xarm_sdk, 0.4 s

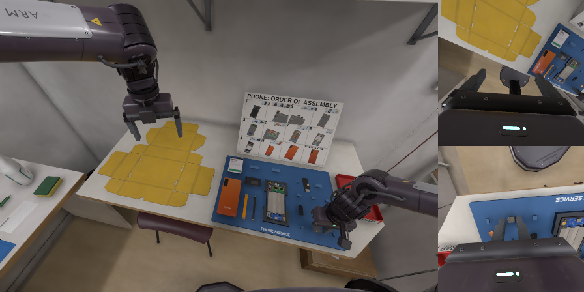R 297 -398 33, 0 0 -100, 34 94 0, 24. L 536 111 339, 0 0 -100, 0 -100 0, 110. Base. Camera 134 -13 704, 67 -9 -74, -13 -99 0
right.set_servo_cartesian([297.4, -397.8, 33.1, -179.8, 0.1, 160.1])
right.set_gripper_position(185)
left.set_servo_cartesian([536.1, 110.9, 338.8, -179.9, 0.1, 0.0])
left.set_gripper_position(850)
base.move(0.0, 0.0, 0.0)

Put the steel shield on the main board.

right.set_servo_cartesian([297.6, -397.6, 27.5, -179.7, 0.1, 160.1])
left.set_servo_cartesian([535.9, 111.0, 338.7, -179.9, 0.1, 0.0])
base.move(-0.1, 0.1, 0.0)
